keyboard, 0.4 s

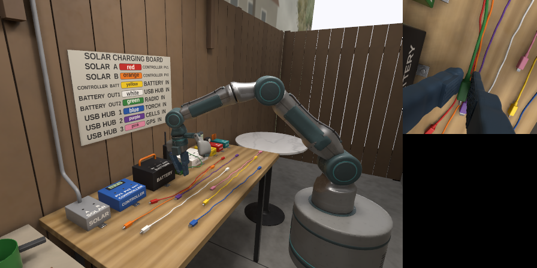R -72 437 934, 13 99 3, 87 -10 -48, 11. Base. Camera 513, 0 27 96, 100 0 0

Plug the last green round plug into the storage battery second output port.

> a10 r13 w10 i14 q7 j5 x11
